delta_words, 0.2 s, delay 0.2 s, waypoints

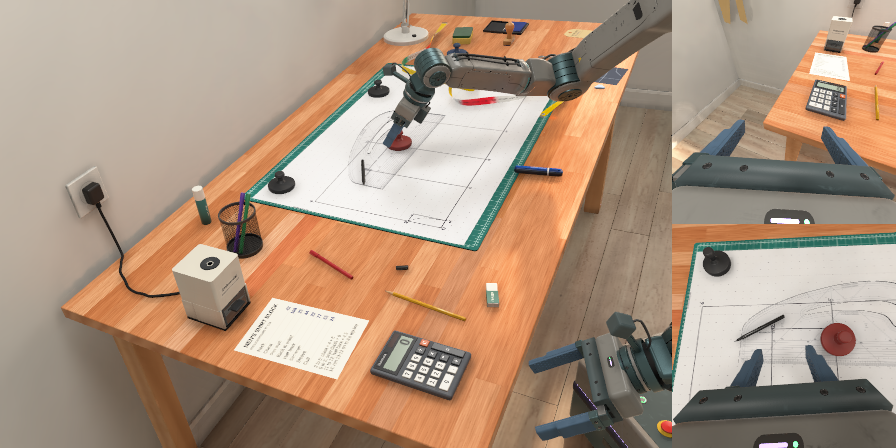R 62 734 1387, -46 87 20, 41 0 91, 60. L 211 735 571, -86 50 12, 17 5 98, 110. Camera 832, -6 58 81, 99 11 0

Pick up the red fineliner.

R left 16 near 64 tipaway 1 cw 1 close 14 L right 0 tipaway 0
